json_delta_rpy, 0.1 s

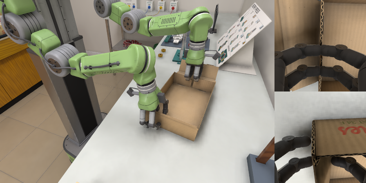R 556 -121 864, 23 6 -97, -3 100 6, 32, tips 19 -20 131, 18 27 131, -18 25 132, -18 -19 131. L 601 160 899, 10 0 -100, 2 -100 1, 0, tips 19 5 128, 18 -5 128, -18 -5 128, -18 6 128. Base. Camera 715 -486 1319, -43 66 -62, 85 53 -3

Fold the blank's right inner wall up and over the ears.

{"right": {"position": {"x": 0.3, "y": -1.2, "z": -0.4}, "rotation": {"roll": -0.4, "pitch": 0.0, "yaw": 0.0}, "grip": 0.23, "thumb": {"thumb_x": 0.0, "thumb_y": 1.1, "thumb_z": 0.4}, "ring": {"ring_x": 0.0, "ring_y": 1.5, "ring_z": 0.0}}}
